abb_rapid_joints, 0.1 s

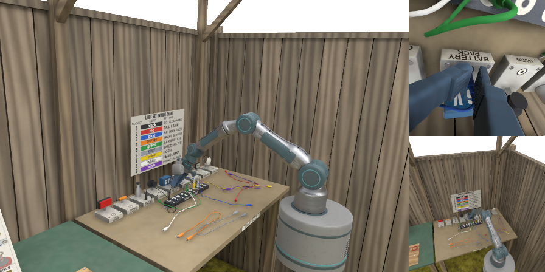R joints 0 55 75 31 28 -16, 807 61 891, 43 24 -87, 8 95 30, 9. Torso joints 188. Base. Camera -196 1503 1619, 48 -85 -23, -87 -50 5
MoveAbsJ [0.0,54.8,74.6,31.3,28.0,-16.3], vmax, fine, tool0;
g_MoveTo 9.5;
Set_torso [188.5];
Set_base [0.0,0.0,0.0];

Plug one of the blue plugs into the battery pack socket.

MoveAbsJ [0.1,56.0,74.2,31.5,27.9,-16.5], vmax, fine, tool0;
g_MoveTo 5.5;
Set_base [-0.1,0.0,0.0];
